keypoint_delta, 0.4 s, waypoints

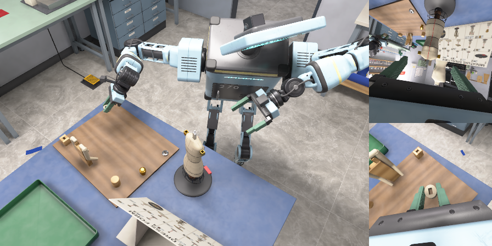R -373 937 892, -62 76 -16, -26 0 97, 28. L 208 759 660, -83 47 -30, 34 1 -94, 110. Base. Camera 1092, 0 76 65, 100 0 0

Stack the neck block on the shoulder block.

R560427423553501451521501420 L500500500500500499501500500 B500500500
